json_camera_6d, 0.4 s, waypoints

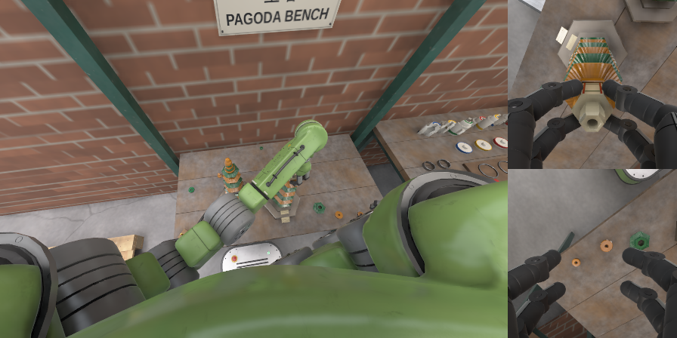R 477 182 622, 0 49 87, -89 -40 22, 57, tips 18 -37 146, 18 36 147, -18 36 146, -18 -36 147. L 157 30 691, 0 48 88, -60 -70 39, 17, tips 19 16 146, 18 -17 146, -18 -16 146, -18 17 146. Base. Camera 950, 0 -49 -87
{"right": {"position": [0.477, 0.182, 0.622], "rotation": [-0.458, 0.777, -0.432, -0.889, -0.401, 0.222], "gripper": 0.057, "thumb": [0.018, -0.037, 0.146], "index": [0.018, 0.036, 0.147], "middle": [-0.018, 0.036, 0.146], "ring": [-0.018, -0.036, 0.147]}, "left": {"position": [0.157, 0.030, 0.691], "rotation": [-0.797, 0.529, -0.292, -0.604, -0.697, 0.386], "gripper": 0.017, "thumb": [0.019, 0.016, 0.146], "index": [0.018, -0.017, 0.146], "middle": [-0.018, -0.016, 0.146], "ring": [-0.018, 0.017, 0.146]}, "base": [0.000, 0.000, 0.000]}

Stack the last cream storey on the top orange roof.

{"right": {"position": [0.477, 0.182, 0.622], "rotation": [-0.458, 0.777, -0.432, -0.889, -0.401, 0.222], "gripper": 0.057, "thumb": [0.018, -0.037, 0.146], "index": [0.018, 0.036, 0.147], "middle": [-0.018, 0.037, 0.147], "ring": [-0.018, -0.037, 0.147]}, "left": {"position": [0.157, 0.017, 0.669], "rotation": [-0.797, 0.529, -0.292, -0.604, -0.697, 0.386], "gripper": 0.023, "thumb": [0.019, 0.020, 0.146], "index": [0.018, -0.021, 0.146], "middle": [-0.018, -0.020, 0.146], "ring": [-0.018, 0.021, 0.146]}, "base": [0.000, 0.000, 0.000]}
